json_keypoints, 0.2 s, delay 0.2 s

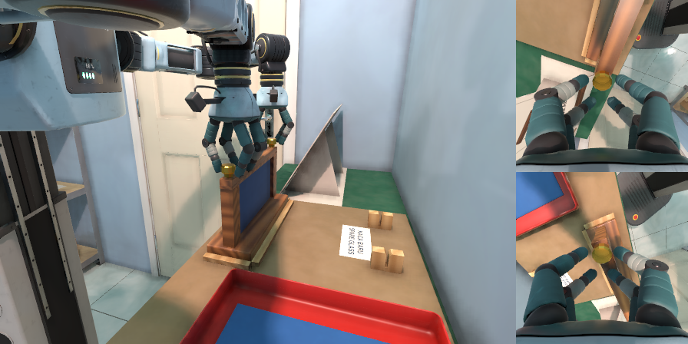R 369 -74 197, 0 -1 -100, -74 67 0, 34, tips 18 -26 131, 19 24 131, -19 16 131, -19 -16 131. L 458 178 198, 0 0 -100, -100 5 0, 35, tips 19 26 131, 19 -25 131, -19 -17 131, -19 16 131. Base. Camera 387 -546 328, 4 95 -29, 100 -5 -1
{"right": {"points": [369.1, -72.8, 316.5, 388.9, -91.7, 196.6, 349.1, -55.6, 196.4], "thumb": [18.3, -26.2, 130.7], "index": [18.6, 23.6, 130.9], "middle": [-18.6, 16.2, 130.6], "ring": [-18.6, -15.5, 130.6]}, "left": {"points": [457.4, 178.1, 318.2, 430.3, 179.4, 198.1, 485.1, 176.9, 198.2], "thumb": [18.8, 25.6, 131.1], "index": [18.6, -25.4, 131.1], "middle": [-18.6, -16.6, 130.8], "ring": [-18.6, 16.1, 131.2]}, "base": [0.0, 0.0, 0.000]}

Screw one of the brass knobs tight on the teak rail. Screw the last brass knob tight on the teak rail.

{"right": {"points": [349.9, -69.4, 316.7, 374.1, -59.9, 196.7, 326.4, -78.9, 196.6], "thumb": [18.3, -23.2, 130.7], "index": [18.6, 23.8, 130.9], "middle": [-18.6, 22.3, 130.4], "ring": [-18.6, -22.9, 130.4]}, "left": {"points": [440.6, 168.9, 317.3, 428.3, 146.6, 197.3, 452.8, 191.3, 197.3], "thumb": [18.8, 23.6, 131.1], "index": [18.6, -23.5, 131.1], "middle": [-18.6, -23.2, 130.6], "ring": [-18.6, 23.0, 130.9]}, "base": [0.2, -0.2, 0.000]}
